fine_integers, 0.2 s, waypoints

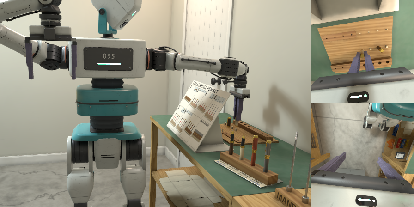R 350 -200 351, 0 0 -100, 0 100 0, 128. L -27 693 86, 0 0 -100, -100 -7 0, 16. Base. Camera 1437 -66 486, -96 20 -21, 20 98 3
34964,-19993,35065,-4,-31415,-2,12800,-2717,69294,8570,-22985,21405,61,1637,0,0,0

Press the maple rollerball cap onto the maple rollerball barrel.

34969,-19998,35062,-3,-31413,-9,12800,-561,68636,12270,-22982,21411,30,35,-18,3,3
